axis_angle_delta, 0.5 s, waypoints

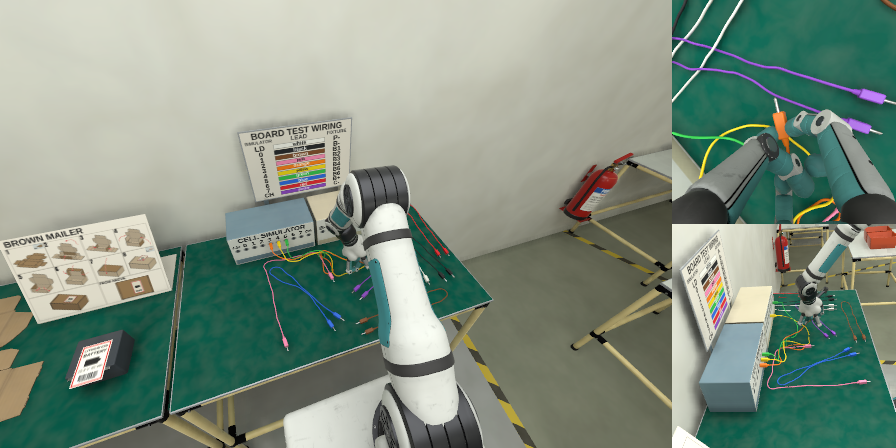R 600 -162 918, -9 -43 -90, 19 88 -44, 39, tips 0 28 100, 10 1 143, 16 22 109, -16 22 108, -12 -4 144. Base. Camera 22 160 1731, 69 -24 -68, -32 -95 0

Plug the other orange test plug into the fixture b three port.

position: -5.5 -5.8 -3.0; rotation: -0.39 -0.13 -0.91 0.3; gripper: 3.9; thumb: 0.0 0.1 0.0; index: -1.1 -0.2 -0.6; middle: 0.0 0.0 0.0; ring: 0.1 0.0 0.0; little: 1.3 0.3 -0.8
